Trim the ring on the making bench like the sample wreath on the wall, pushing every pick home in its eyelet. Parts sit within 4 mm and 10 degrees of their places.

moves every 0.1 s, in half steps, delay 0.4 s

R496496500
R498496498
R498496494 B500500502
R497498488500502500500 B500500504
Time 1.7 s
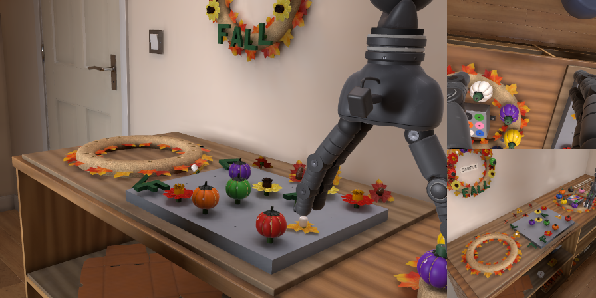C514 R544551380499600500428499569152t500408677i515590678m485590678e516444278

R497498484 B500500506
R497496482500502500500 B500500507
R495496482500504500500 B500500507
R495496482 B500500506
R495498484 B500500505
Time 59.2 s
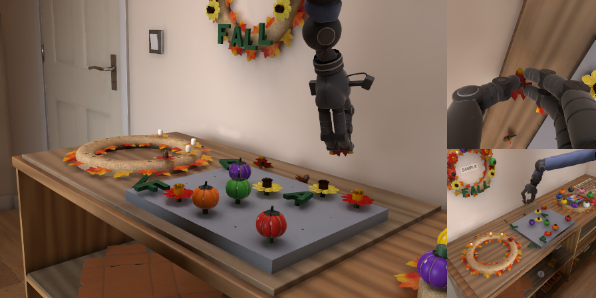C514 R565558517530591530461540417004t500486676i515512677m485514678e537449387

R394488585483450481500e453476600
R394490583483450481500e447476601
R394494583483450479500
R392494585483450479500
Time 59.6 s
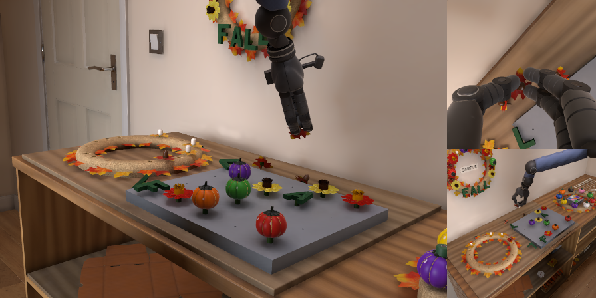C514 R543553536532590530499533405004t500487676i515512677m485514678e531442407

R394500583483454481500
R394502585483454481500
R394506585485456481500m500495498
R394510585485458481500e409500597
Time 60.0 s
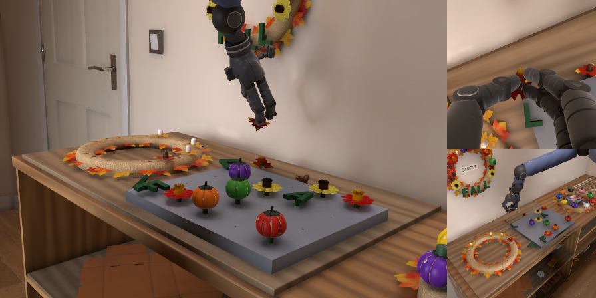C514 R521551554533589532539518409004t500487676i515512677m485514678e519436428

R398516581487462483500e406506593
R402520577487466485500
R415528564489472489500
R432534551494478490500
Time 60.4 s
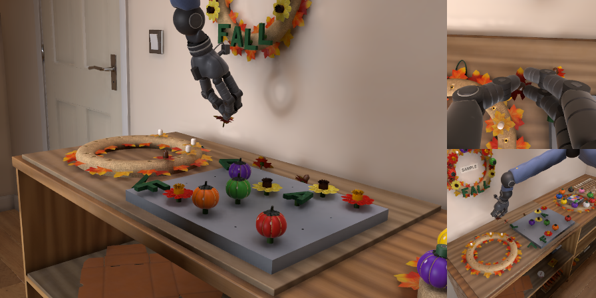C514 R498553572535588533569500427004t500487676i515512677m485514678e503434450

R458536532496484492500
R475532517498490496500
R490518506500494498500
hold
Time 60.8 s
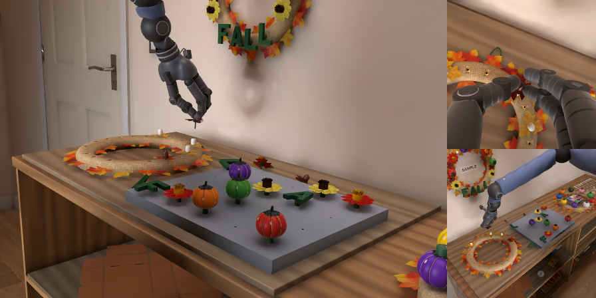C514 R478558589536587533584485448003t500487676i515512677m485513678e483436468

hold
hold
hold
hold
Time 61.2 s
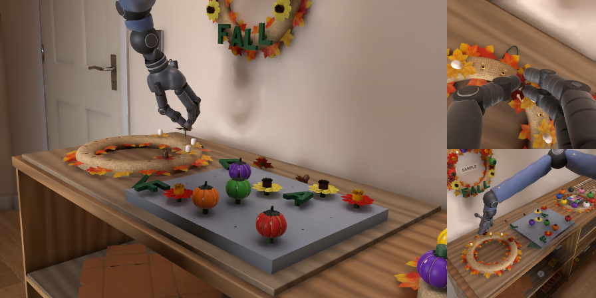C514 R472565594536587534588480456003t500487676i515512677m485513677e476440474

R498498498
hold
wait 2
R493500512500494496500
R487504525498486494500
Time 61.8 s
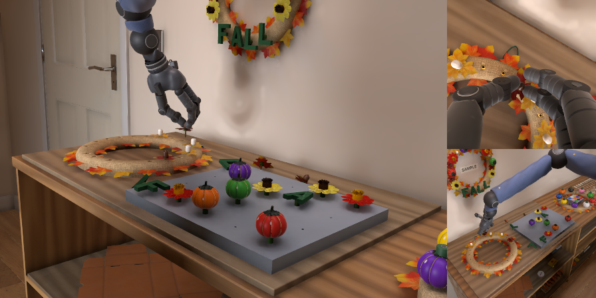C514 R472565594536587534588481456003t500487676i515512677m485513677e477440473

R484506533498482492500
R482506535500480492500e481524515
R485504527500484494500e492532508
R491504516500490496500e498536506
R496504506
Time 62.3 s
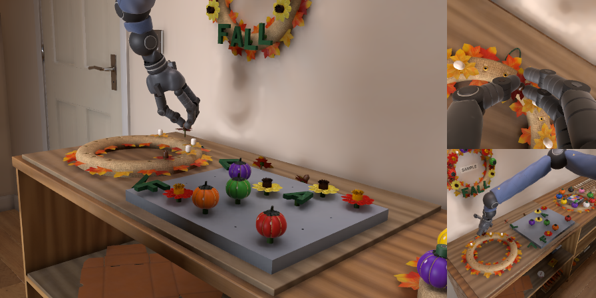C514 R471566596536586536589479460003t500487676i515512677m485513677e475441475

R498508500
R498512498
R498516498
R498510500
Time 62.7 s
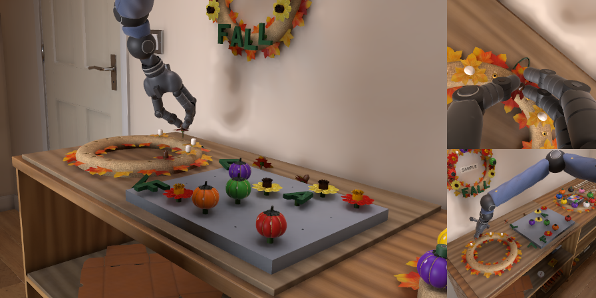C514 R468567602536585539592474471003t500487676i515512677m485513677e472445477

R498502500
hold
hold
R500504500498500502500
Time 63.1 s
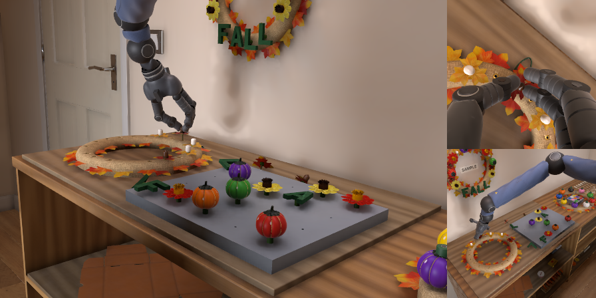C514 R468570602536585539592474471003t500487676i515512677m485513677e472447477

R500514502494500504500
R500520502
R500520502
R498518500m500497499
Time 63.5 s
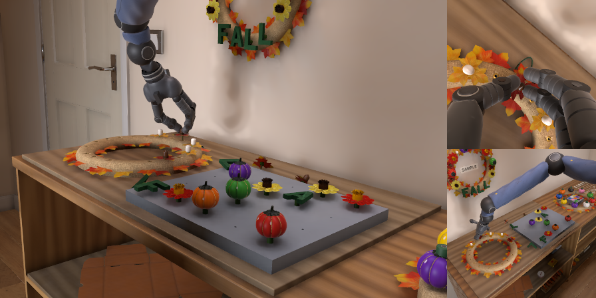C514 R468571602536585539592474471003t500487676i515512677m485513677e472448477

R500516500t500503499
R502518500
hold
hold
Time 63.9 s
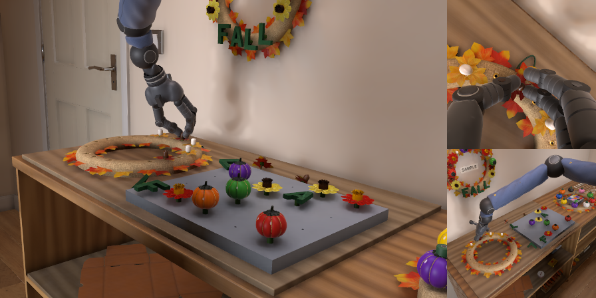C514 R469575603534586537593475472003t500487676i515512677m485513677e471451478

R500510498t500501500m500498500
R500502496t500499500m500499500
R500500496t500498500i500502500m500501500
R498500496t500497500i500503500m500503500
R498498496t500496500i500505500m500504500
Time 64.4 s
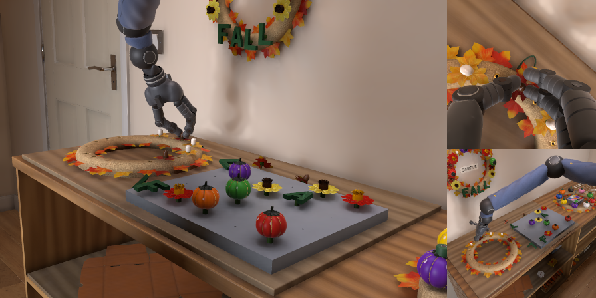C514 R468575603534586537593476472002t500488675i515512677m485514677e471452478

R498494496i500503500
R498484496t500496501m500501500
R498470496
R508458490496500502500t500498500i500501500
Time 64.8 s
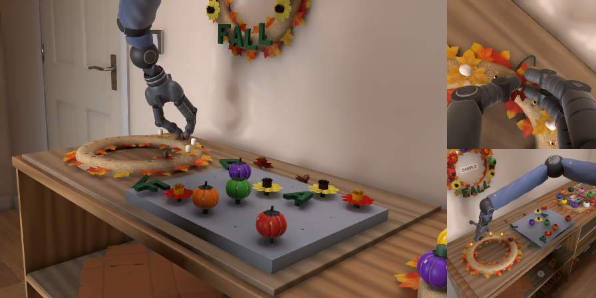C514 R469575603534586537593476472005t500487675i515514677m485516677e471451478

R523454481492500504500t500497501i500502501m500501501
R552454463486502505500i500503501
R577462446480504507500t500498501
R597472435474504509500m500501500
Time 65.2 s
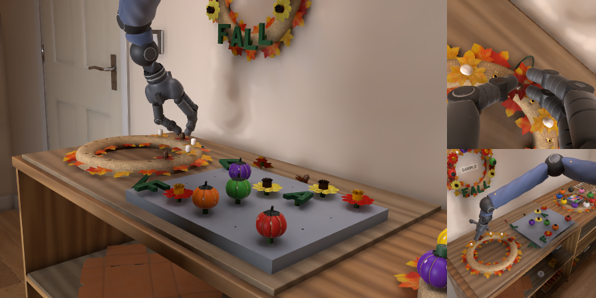C514 R469572603534586537593475472012t500483675i515516677m485518677e472449477

R607482429470504509500
R607492427466504510500t500499500
R607498427467504512500
R603508429468506510500
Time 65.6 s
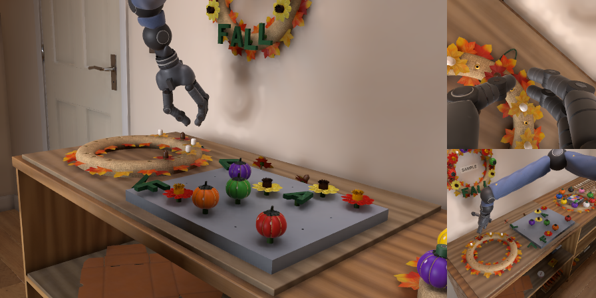C514 R479563595532590529593476473016t500480676i515519677m485519678e477442473

R599516429470506507500
R581524440474504507500
R566530453480502505500
R542532468486502501500
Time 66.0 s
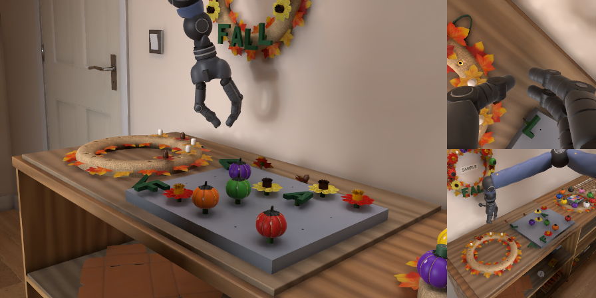C514 R502562580524597508595478476018t500479676i515519678m485520678e482441470

R523528481492500498500
R505516488496500498500
hold
R496498496
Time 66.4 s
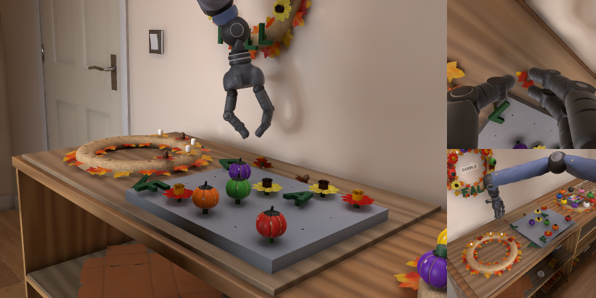C514 R521568567518598490595480477018t500479676i515519678m485520678e479450473

hold
R498502498
R502514498498504492500
R504528496497508484500
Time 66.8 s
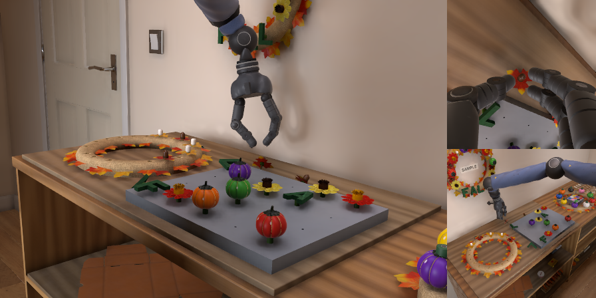C514 R524572565518597486595479478018t500479676i515519678m485520678e476455475

R504536496497506482500
R508532494499504488500
R502526492500502494500
R504514492
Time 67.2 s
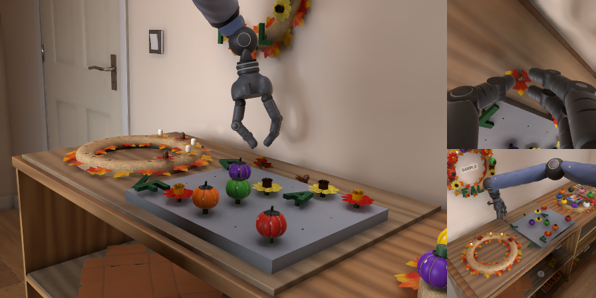C514 R525573565520597485595477477018t500479676i515519678m485520678e474457477

hold
hold
hold
hold
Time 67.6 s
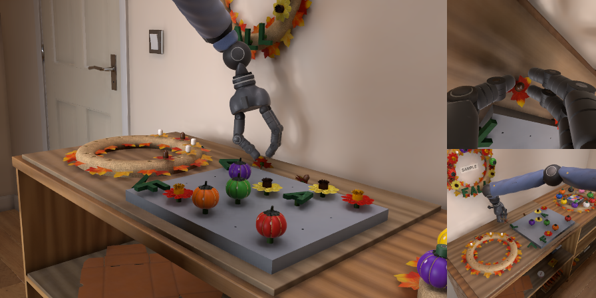C514 R527581564528595483591469474018t500479676i515519678m485520678e470463479

R498498494
R496498492
hold
hold
hold
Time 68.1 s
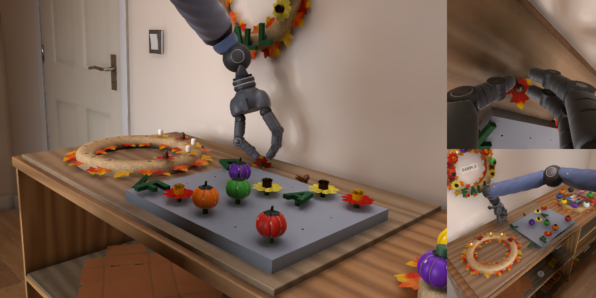C514 R527581564528595483591468474018t500479676i515519678m485520678e470464479

Rt500502500i500498500m500497500
Rt500504500i500496500m500495500
hold
Rt500504500i500496500m500495500
Rt500499500i500501500m500499500
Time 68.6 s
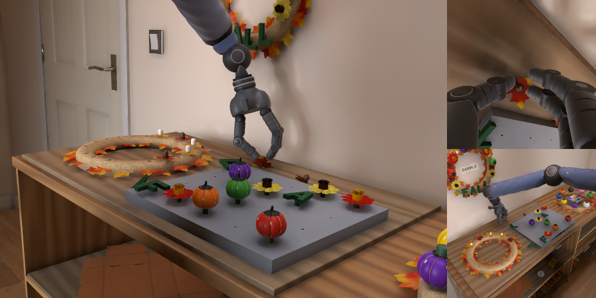C514 R527582564528595483591468474018t500479676i515519678m485520678e471463478

Rt500503499i500498499m500498499
Rt500504499i500497499m500497499
hold
Rt500500501i500500501m500499501
